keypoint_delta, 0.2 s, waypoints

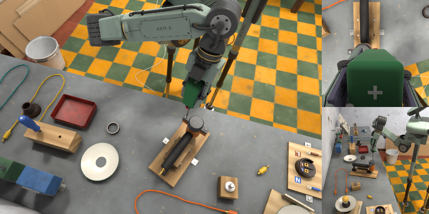R 97 538 321, -16 96 -22, -79 1 61, 42. Base. Camera 824, 0 89 47, 100 0 0

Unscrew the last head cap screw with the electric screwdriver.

R499505498494500507510500495 B500500500
